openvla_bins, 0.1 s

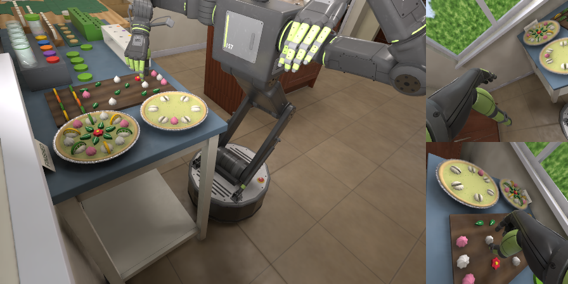R -257 -251 864, -8 74 67, -7 67 -74, 20, tips 15 23 125, 15 71 126, 6 43 74, -10 40 66, -21 39 60. L 193 -195 522, -8 73 68, 69 -45 57, 96, tips 15 12 123, 21 -106 124, 4 -106 125, -13 -107 122, -28 -104 102. Base. Camera 1339, 8 -73 -68

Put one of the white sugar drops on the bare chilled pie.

127 131 132 128 128 128 51 128 128 128 128 128 128 128 128 128 128 128 128 128 128 128 128 128 128 128 128 128 255 128 128 128 128 128 128 128 128 128 128 128 128 128 128 128 128 128 128
